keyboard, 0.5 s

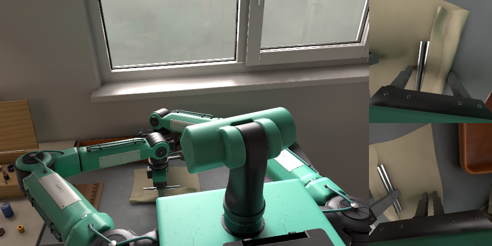R -113 811 976, 4 97 -26, -6 26 96, 12. L -119 809 839, 0 100 1, 6 1 -100, 84. Base. Camera 829, -2 52 85, 100 4 0

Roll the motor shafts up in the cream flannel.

L> f4 w1 x8
